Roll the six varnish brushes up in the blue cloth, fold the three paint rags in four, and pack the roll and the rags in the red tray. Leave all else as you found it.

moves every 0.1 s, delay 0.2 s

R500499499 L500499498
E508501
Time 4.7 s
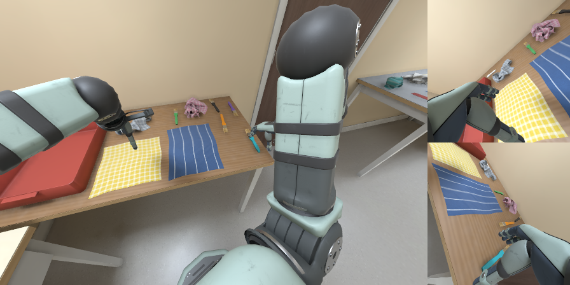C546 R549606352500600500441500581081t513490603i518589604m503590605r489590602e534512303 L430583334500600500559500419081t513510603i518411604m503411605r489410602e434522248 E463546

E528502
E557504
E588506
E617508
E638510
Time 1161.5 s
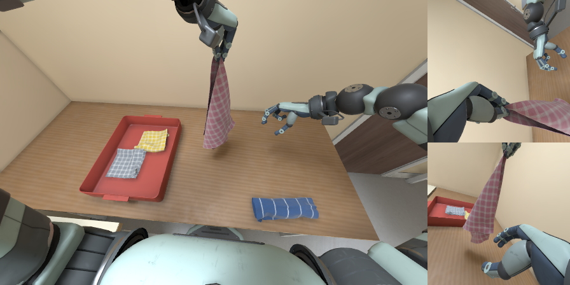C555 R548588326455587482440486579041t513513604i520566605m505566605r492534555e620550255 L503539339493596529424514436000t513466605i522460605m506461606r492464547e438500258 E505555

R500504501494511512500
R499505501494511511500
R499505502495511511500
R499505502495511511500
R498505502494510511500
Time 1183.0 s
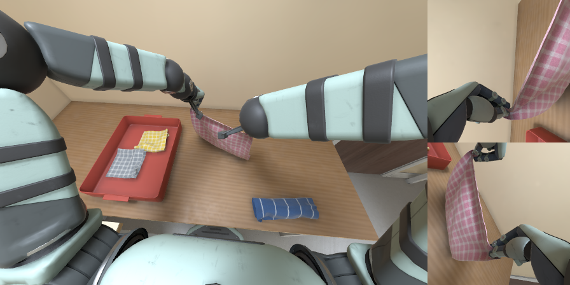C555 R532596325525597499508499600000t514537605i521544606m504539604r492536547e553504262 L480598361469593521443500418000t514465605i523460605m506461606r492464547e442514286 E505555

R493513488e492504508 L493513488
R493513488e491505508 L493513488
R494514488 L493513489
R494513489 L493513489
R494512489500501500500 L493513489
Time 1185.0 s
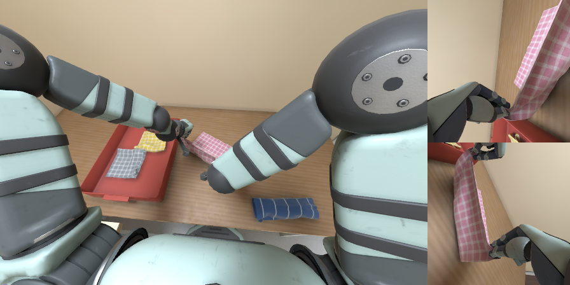C555 R521621309525597499509499600000t514537605i521544606m504539604r492536547e535516276 L468623344469593521444500417000t514465605i523460605m506461606r492464547e435519291 E505555

R501500499499500500500 L500500499
R499502498497500500500 L500503497498501501500
R498504497495500501500 L499505495496501502500
R501504501495500501500 L502504499495500503500
R505502506495500501500 L506502505495500504500
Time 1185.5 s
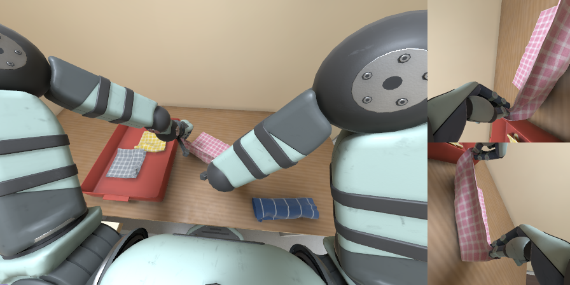C555 R520622308524597496508502600000t514537605i521544606m504539604r492536547e536516276 L468624344468593519443497418000t514465605i523460605m506461606r492464547e435520291 E505555

R509501510494500501500 L509501509495500504500
R510501512495499500500 L510501511495500503500
R509502512496499500500 L509501511496500503500e509508508
R509502512496500500500 L508501510497500503500e509508508
R508503512496500501500 L507503510496500503500e512508508
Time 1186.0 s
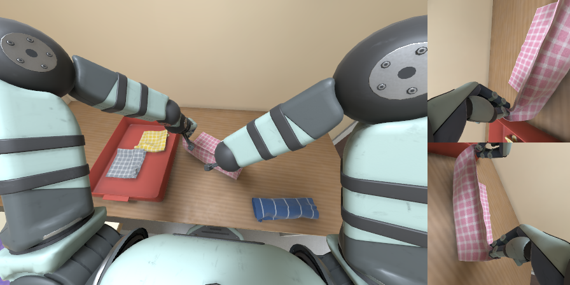C555 R523623313524596486508513599000t514537605i521544606m504539604r492536547e543517280 L470625348462592510443486419000t514465605i523460605m506461606r492464547e440521294 E505555

R508504511496500501500 L508504511496500503500
R509506511496500500500 L509505510496500502500
R509507511496500500500 L509505510497500502500
R508508511497500500500 L508507510497500502500
R508509511497500500500 L507508510497500502500
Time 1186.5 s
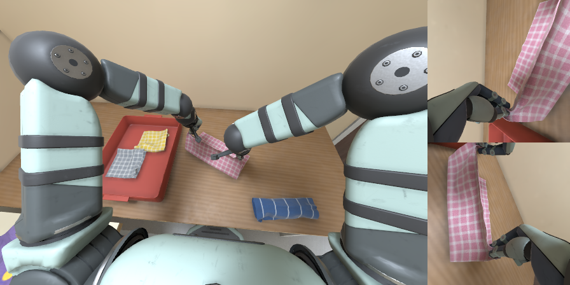C555 R528626319523595478508521598000t513537605i521544606m504539604r492536547e550520284 L475627354457590503444477420000t514465605i523460605m506461606r492464547e447525298 E505555

R508510510497500501500 L507509510497500503500
R508511510497500501500 L507510509497500503500
R507511509497500500500 L507511508497500502500
R506511508497500500500 L506511508497500502500
R506512508497500500500 L505511507498500502500
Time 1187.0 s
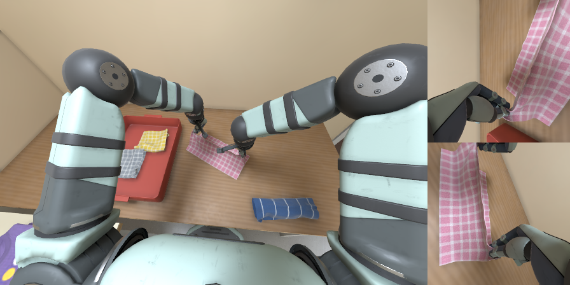C555 R532632325522593472508527596000t513538605i521544606m504539605r492536547e553525288 L479633359453588498446469422000t514465605i523460605m506461606r492464547e454532302 E505555

R506513508497500500500 L505512507498500502500
R505513507497500500500 L505512506497500502500
R505513506497500500500 L505512505497500502500
R504512505498500501500 L503512505498500502500
R503512504499500501500 L503512504
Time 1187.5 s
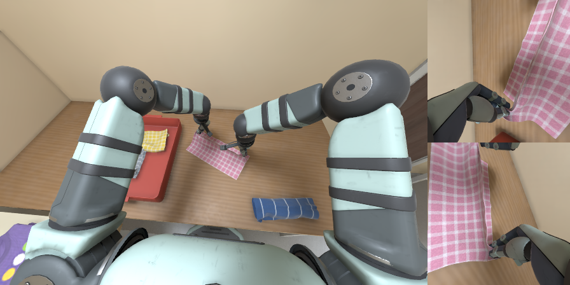C555 R535639330522591466508533594000t513538605i521544606m504540605r492536547e554532292 L482639363450586493447463424000t514465605i522460605m506461606r492464547e461540305 E505555

R503512503499500500500 L503511503499500501500
R503512502 L502510502
R502512502499500500500 L501510502499500501500
R501511502499500500500 L501511502499500501500
R501511501499500500500 L502510502499500501500
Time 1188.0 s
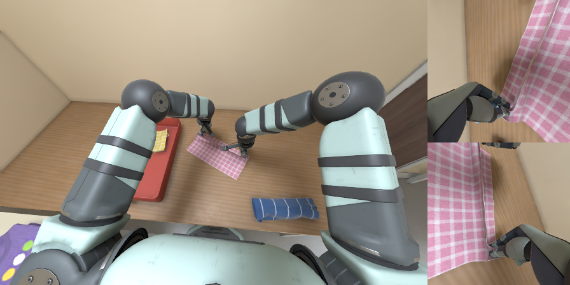C555 R537646332521591463508536593000t513538605i521544606m504540605r492536547e554537296 L483646366448585491448460425000t514465605i523460605m506461606r492464547e465548307 E505555

R502510501499500500500 L501509501
R501506500 L500505500499500500500
hold
hold
hold
